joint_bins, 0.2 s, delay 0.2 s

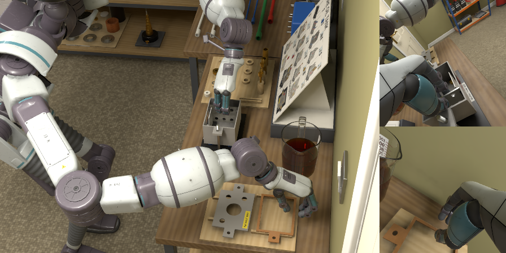R joints 103 52 -69 82 -122 60 -148, 928 -374 908, 5 0 -100, 100 0 5, 22, tips 22 37 153, 29 79 155, 6 79 155. L joints 126 39 -98 104 114 -50 -34, 670 -22 947, -3 -5 -100, -1 100 -4, 0, tips 21 -47 153, 34 -67 155, 8 -68 154. Torso joints 381. Base. Camera 934 -1412 2238, -19 69 -70, 98 20 -7

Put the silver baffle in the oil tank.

128 128 128 128 128 128 128 48 128 128 128 128 128 128 128 128 128 128 128 128 128 128 128 128 15 128 132 128 128 125 128 128 125 128 128 128 128 128
